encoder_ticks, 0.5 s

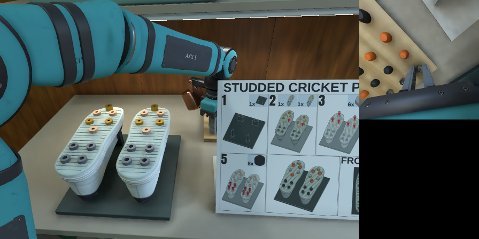R joints 48 8 104 0 68 -91, 495 -488 32, 0 0 -100, -68 74 0, 17. Base. Camera -83 -265 478, 82 -15 -55, -21 -98 -5
2598,2137,3235,2050,2821,1013,17,0,0,2048

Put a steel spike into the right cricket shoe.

2597,2133,3226,2050,2831,1015,11,0,0,2048
